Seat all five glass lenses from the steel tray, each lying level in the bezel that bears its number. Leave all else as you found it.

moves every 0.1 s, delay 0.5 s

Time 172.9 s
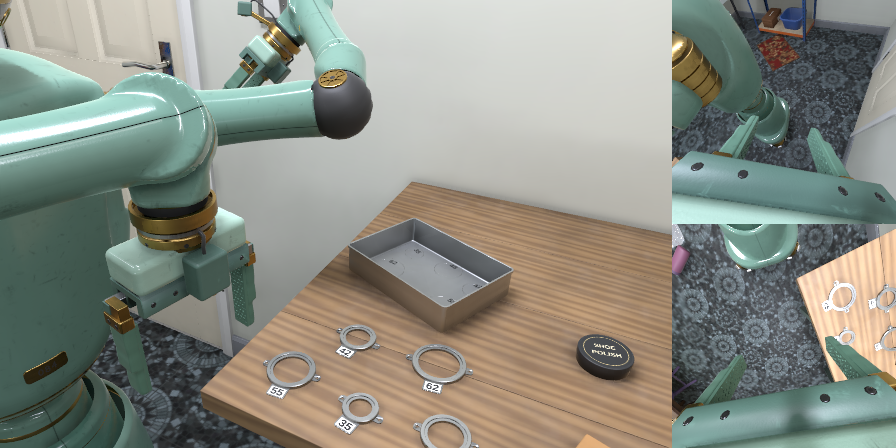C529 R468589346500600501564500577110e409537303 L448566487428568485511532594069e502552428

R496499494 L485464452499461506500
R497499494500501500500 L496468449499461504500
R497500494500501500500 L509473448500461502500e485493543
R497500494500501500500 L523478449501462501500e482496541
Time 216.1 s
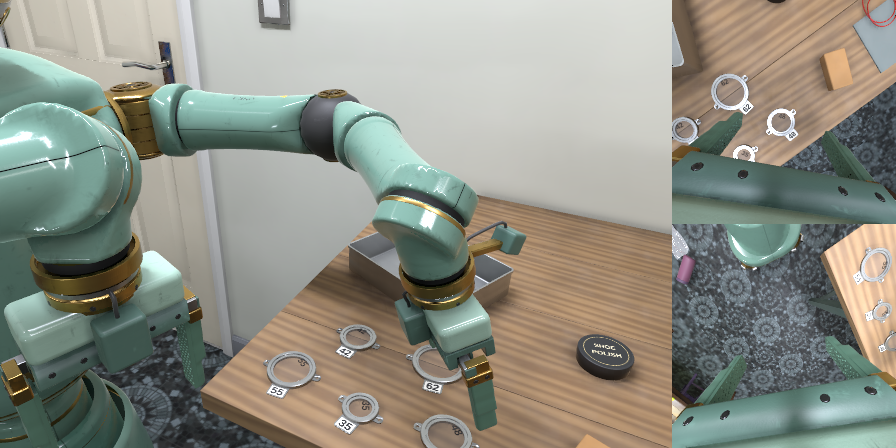C529 R458589327500600501573500568110e396537290 L533609353526596507522501402110e500557420

done
